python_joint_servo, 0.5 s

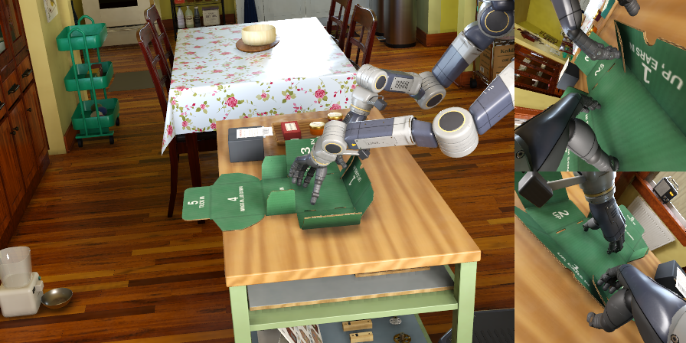R joints 18 42 -55 85 25 -88 26, 517 -65 60, -23 -6 -97, 94 23 -24, 53, tips 15 14 125, 21 83 125, 4 81 126, -12 81 122, -28 83 109. L joints 12 62 -70 38 89 -48 -78, 663 37 16, 31 2 -95, -15 99 -3, 96, tips 15 11 122, 21 -100 126, 4 -106 125, -12 -107 121, -28 -105 102. Torso joints 666. Base. Camera 778 1797 866, 1 -91 -40, -100 2 -7
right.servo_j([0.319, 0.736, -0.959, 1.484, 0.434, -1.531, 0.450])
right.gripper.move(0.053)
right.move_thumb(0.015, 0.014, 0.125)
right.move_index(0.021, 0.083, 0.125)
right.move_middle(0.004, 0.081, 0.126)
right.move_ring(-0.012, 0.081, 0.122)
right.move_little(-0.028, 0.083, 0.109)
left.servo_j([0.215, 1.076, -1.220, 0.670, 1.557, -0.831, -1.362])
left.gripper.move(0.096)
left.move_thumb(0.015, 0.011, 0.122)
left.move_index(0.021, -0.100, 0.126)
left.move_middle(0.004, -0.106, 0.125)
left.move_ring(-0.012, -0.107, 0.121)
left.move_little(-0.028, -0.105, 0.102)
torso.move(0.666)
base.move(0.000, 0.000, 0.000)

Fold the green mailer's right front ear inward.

right.servo_j([0.271, 0.874, -0.886, 1.454, 0.522, -1.627, 0.443])
right.gripper.move(0.052)
right.move_thumb(0.015, 0.013, 0.125)
right.move_index(0.022, 0.081, 0.125)
right.move_middle(0.004, 0.080, 0.126)
right.move_little(-0.027, 0.083, 0.109)
left.servo_j([0.196, 1.070, -1.221, 0.633, 1.558, -0.830, -1.382])
left.gripper.move(0.084)
left.move_thumb(0.017, 0.008, 0.122)
left.move_index(0.023, -0.093, 0.127)
left.move_ring(-0.012, -0.106, 0.122)
